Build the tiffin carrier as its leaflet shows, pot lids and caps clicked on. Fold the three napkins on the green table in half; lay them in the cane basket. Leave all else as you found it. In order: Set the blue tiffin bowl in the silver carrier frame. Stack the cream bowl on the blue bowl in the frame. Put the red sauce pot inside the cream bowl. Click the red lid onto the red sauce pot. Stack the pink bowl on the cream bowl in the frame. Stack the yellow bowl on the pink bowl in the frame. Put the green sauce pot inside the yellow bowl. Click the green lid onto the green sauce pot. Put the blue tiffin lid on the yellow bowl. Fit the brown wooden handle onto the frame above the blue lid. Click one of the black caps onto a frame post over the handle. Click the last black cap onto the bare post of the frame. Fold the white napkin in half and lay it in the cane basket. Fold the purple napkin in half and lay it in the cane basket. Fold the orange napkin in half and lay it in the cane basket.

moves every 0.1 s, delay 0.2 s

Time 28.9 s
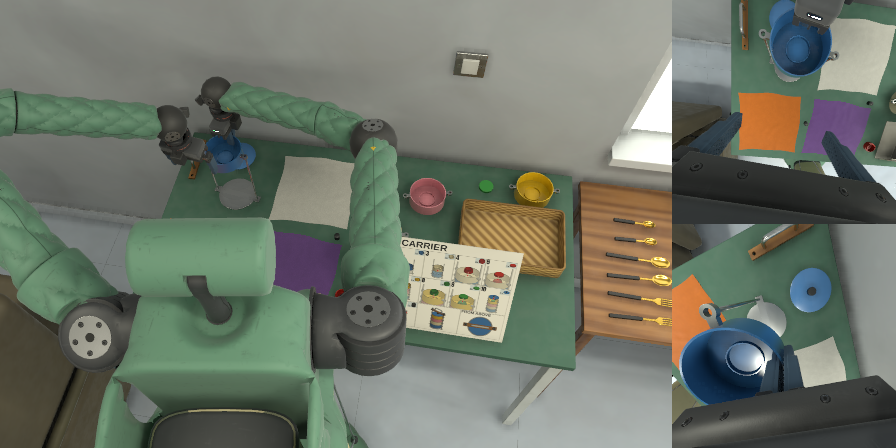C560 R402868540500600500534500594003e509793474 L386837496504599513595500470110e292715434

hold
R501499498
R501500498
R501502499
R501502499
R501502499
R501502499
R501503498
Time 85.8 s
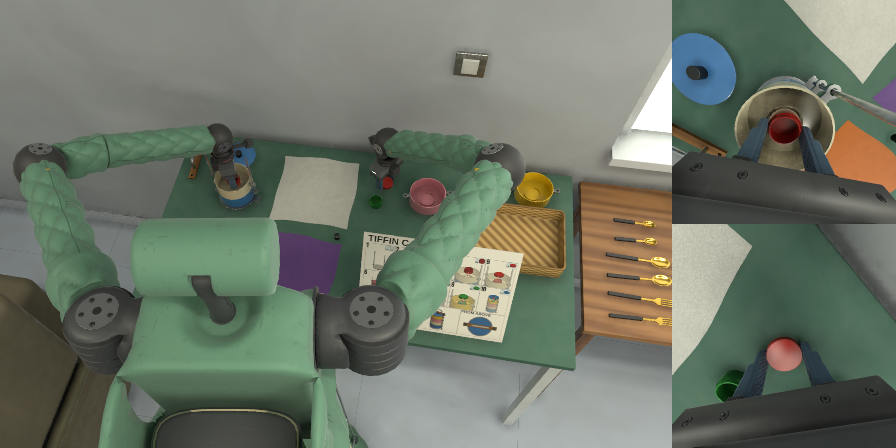C560 R521921534500600499572501569046e580789450 L397902528500600500525500403043e309785457

L499500499
L499501499
L500502499
L500503499
L500504499
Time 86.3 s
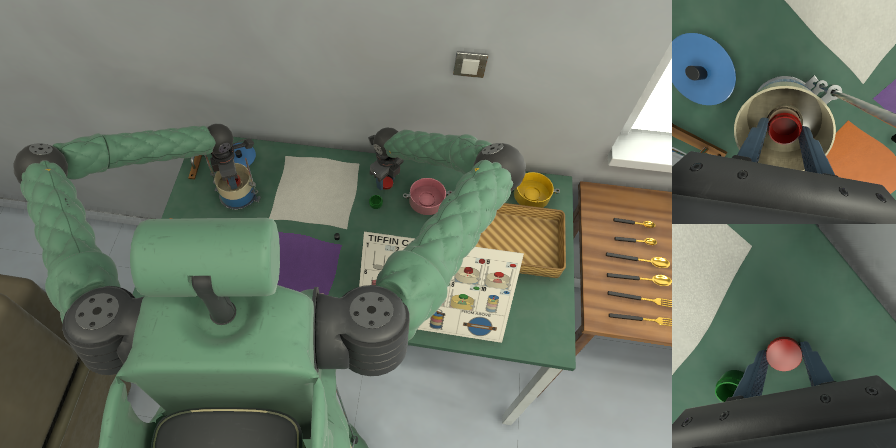C560 R522921534500600499572501569046e580789450 L397902528500600500525500403043e309786457

L500504498
L500503498
L499502499
hold
hold
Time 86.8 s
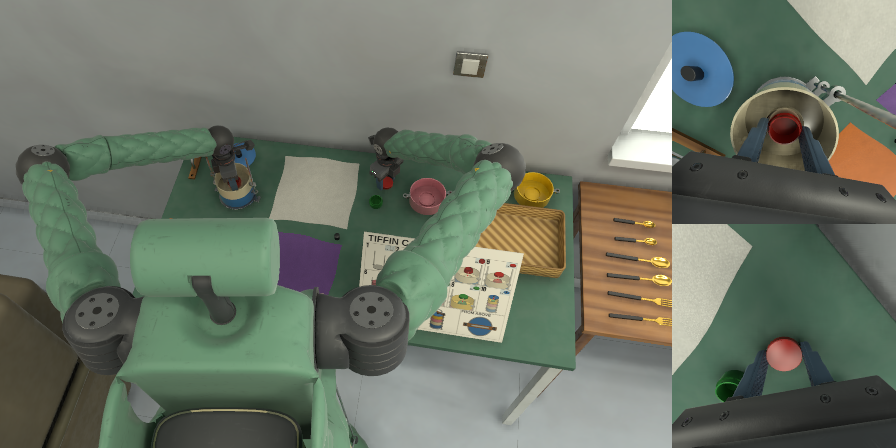C560 R522921534500600499572501569046e580789450 L397904528501600500525500403043e310787457

L499502499500500501513
hold
L500502499500500500500
L500498499
hold
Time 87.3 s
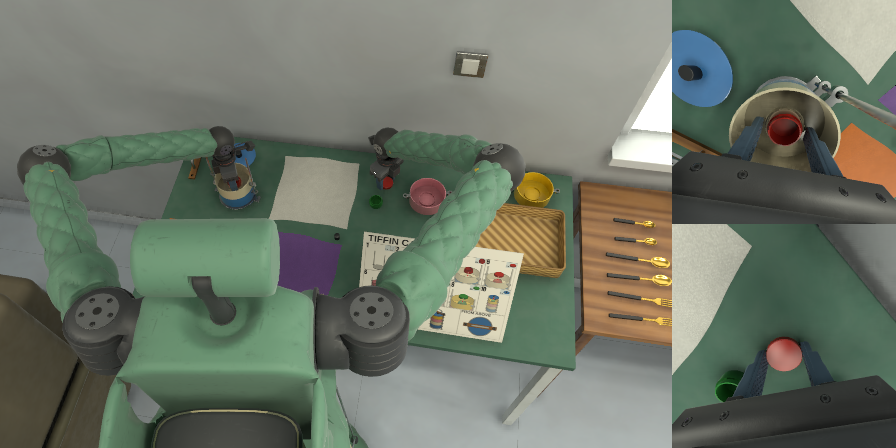C560 R522921535500600499572501569046e580790450 L397905528500600500525500403056e311787457

hold
hold
hold
L500491499
L500482499e505495504
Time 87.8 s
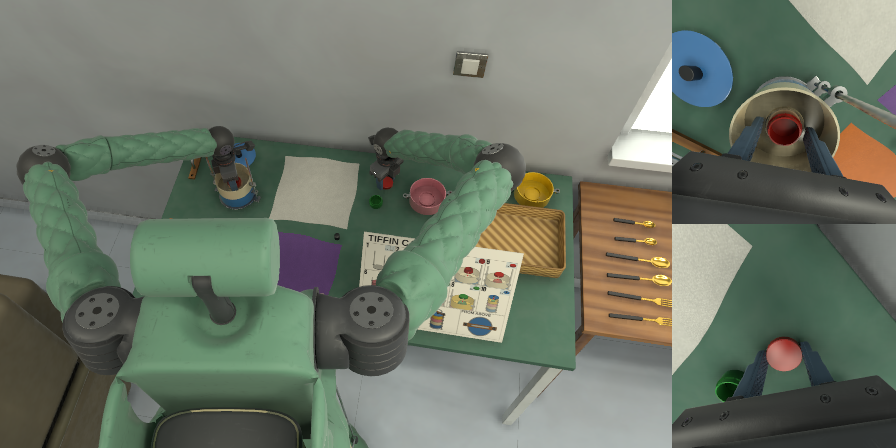C560 R522921534500600499572501569046e580789450 L397905528500600500526500403056e310787457

L499471499e501487503
L499463498e500484503
L499454499e497482501
L500448499e496480500
L500446499e498480501
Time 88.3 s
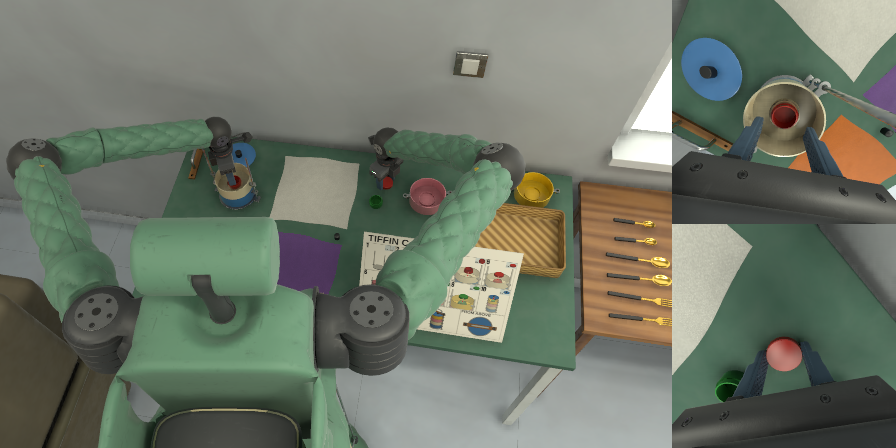C560 R522921534500600499572501569046e580789450 L397892528500600500526500403056e308781457

L500445499e497478500
L500445499e499479501
L499449497500499500500e499482500
L495454491501494499500e492483495
L492460482501489498500
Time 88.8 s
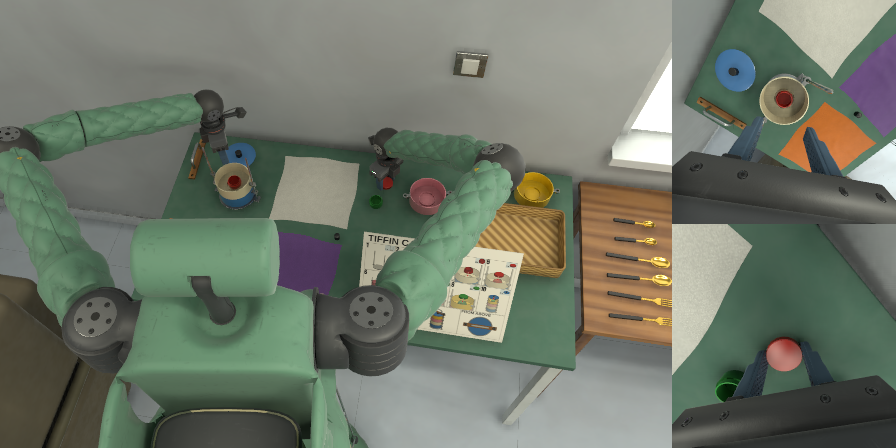C560 R522921534500600499572501569046e580789450 L397864528500600501526501403056e302767454

L489475475502486497500
L488482473503484496500
L486489471503483496500
L487489472503482496500
L487489472503482496500e481499480
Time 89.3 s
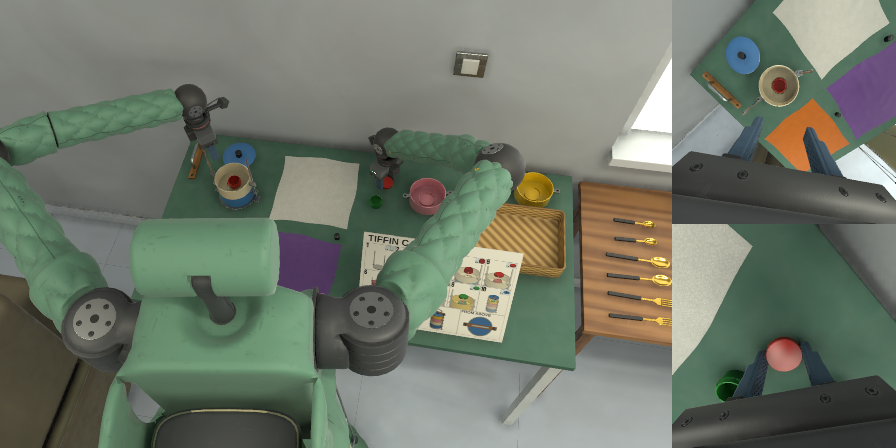C560 R522921534500600499572501569046e580789450 L392849517505600505547502412056e290759445

L487489471503482496500
L487488472503482496500
L487488471503482497500
L487488471503482497500
L488489472503483496500
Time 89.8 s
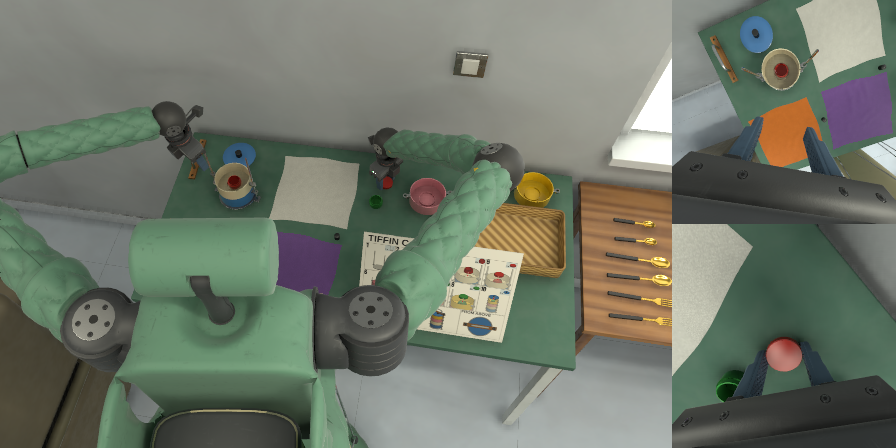C560 R521921534500600499572501569046e580789450 L385843503509599514574503433056e277758430

L489490474503485496500e486501479
L490491477502487497500e489499483
L493493483501490498500
L496495489501493499500
L499497494501496500500
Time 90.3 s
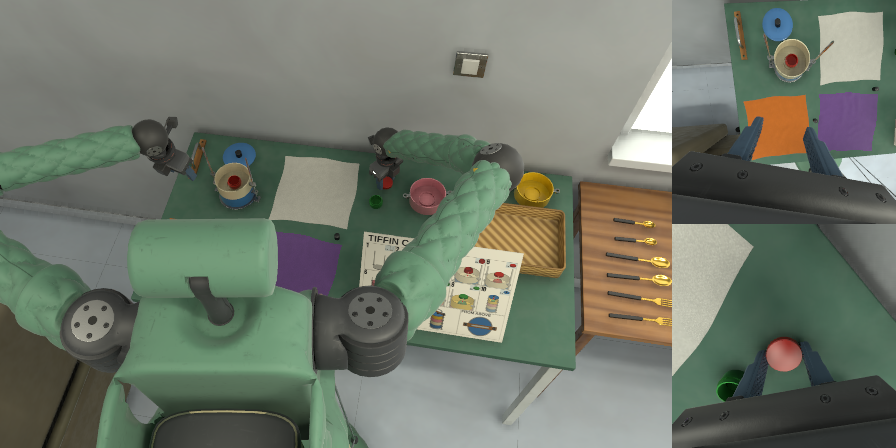C560 R521921534500600499572500569046e580789450 L378838490510597521590500456056e266759416

hold
L501498499500500500500
hold
R501497499 L501498498
R501491499
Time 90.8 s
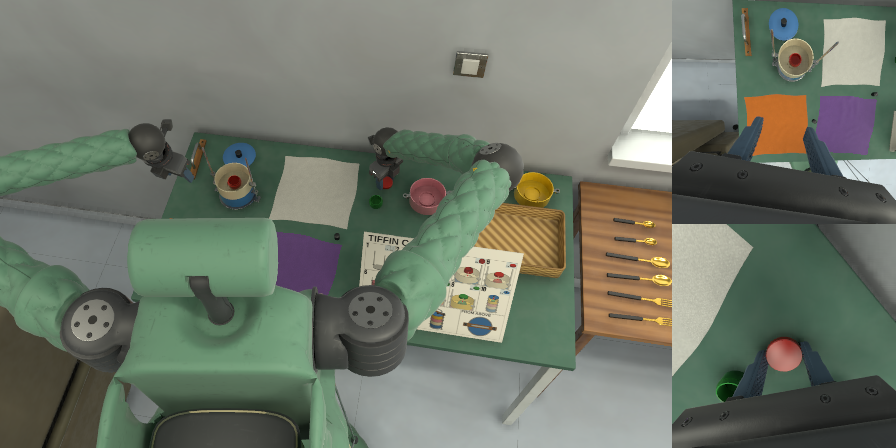C560 R521921535500600499572501569046e579789450 L377837488510597523592500461056e265759413

R500482499
R498471499
R494464499
R482461498500501500500
R470461498
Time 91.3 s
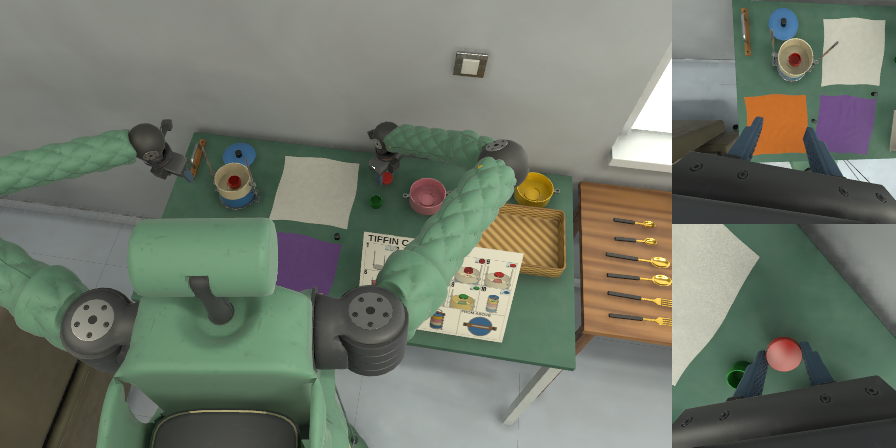C560 R521912535500600500572500569046e582785450 L377837488510597523592500461056e265759413

R461463498e482485515
R459464499e478486517
R458464499500501500500e479487515
R461465498e478489515
R461466498e478490514
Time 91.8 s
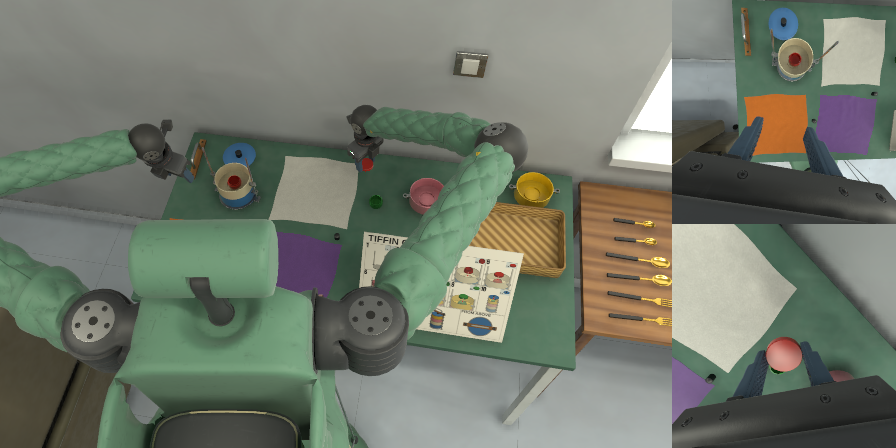C560 R503893535500600500573500568046e579775453 L377837488510597523592500461056e265759413

R460463498e474489516
R461465498500501500500e474490515
R460465499e473490515
R461467498e473491515 Le503501506
R461465498e473490513
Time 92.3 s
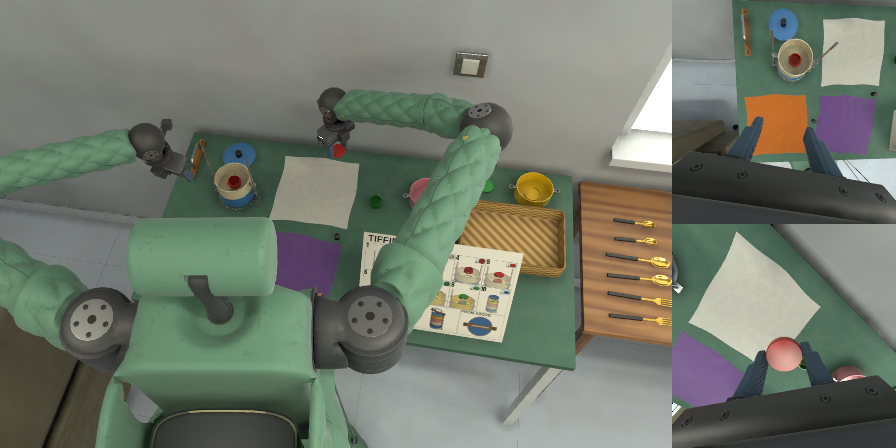C560 R481875535500600500574500567046e570765459 L377837488510597523592500461056e265758413

R459464499500501501500e468489515
R459469497
R455476496500501500500
R452487494500501500500
R449493493500501500500
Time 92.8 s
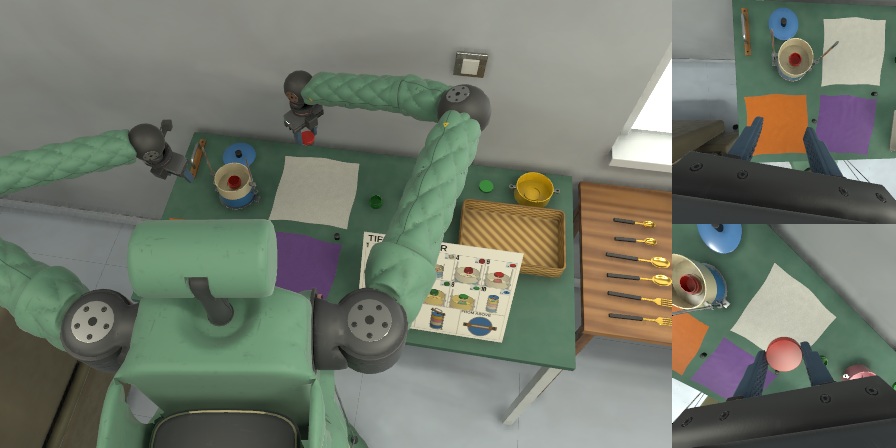C560 R459858535500600500575500566046e558757466 L377837488510597523592500461056e265759413

R448495492500501500500
R449497491500502501500e454507513
R450497492
R450496492501501500500
R449496491501501500500
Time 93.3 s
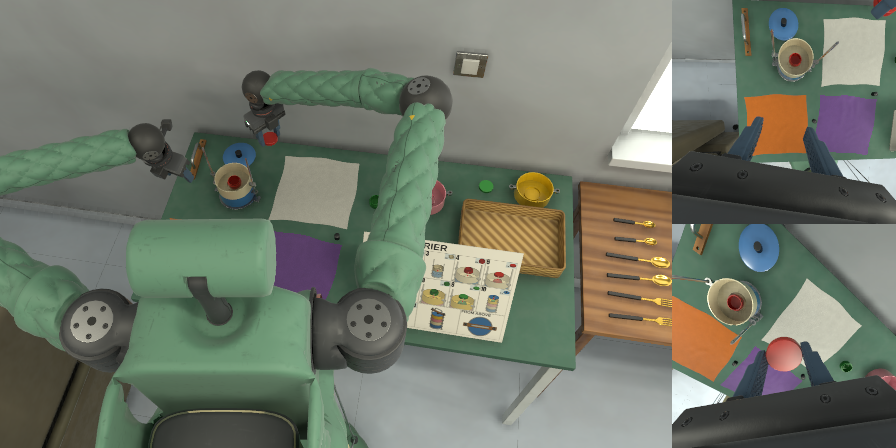C560 R431855532500600499577500564046e538757473 L377837488510597523592500461056e265758413

R449496491500501500500
R450499492500501501500
R458510493
R468523495500501500500
R484537496500501500500e469529500
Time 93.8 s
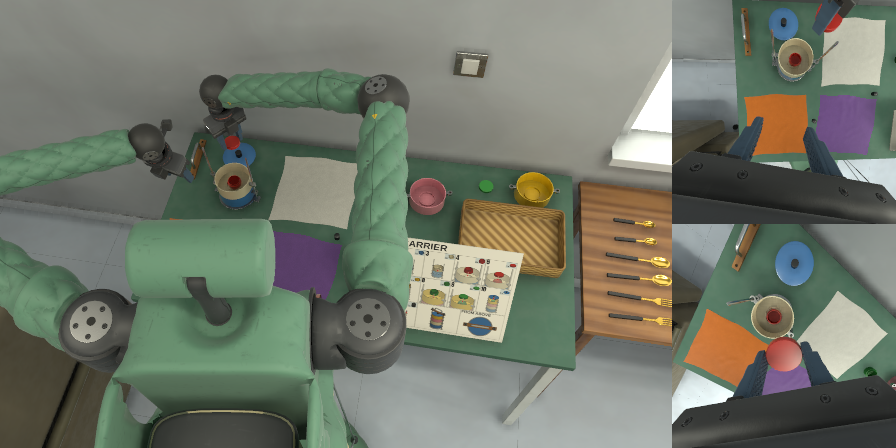C560 R403855529500600500578500563046e515759477 L377837488510597523592500461056e265758413

R496546498e477532499
R503546499
R502539498
R501529499
R500519499
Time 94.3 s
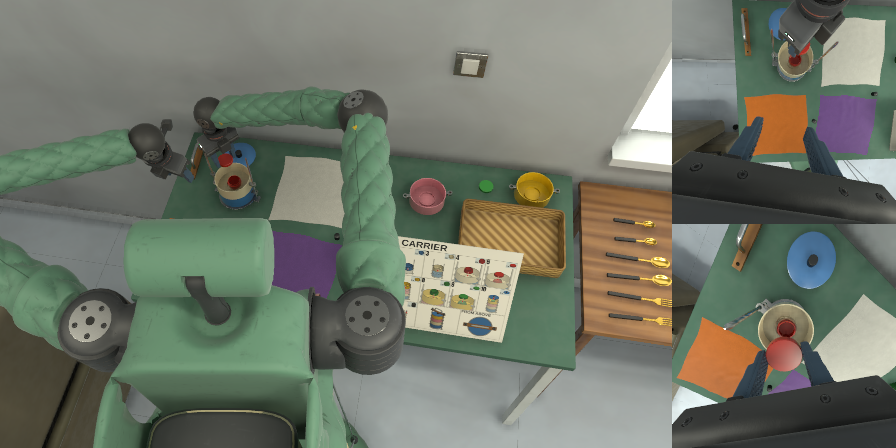C560 R397877528500600499578500562046e504771477 L377837488510597523592500461056e265758414

R501510499
hold
hold
hold
hold
hold
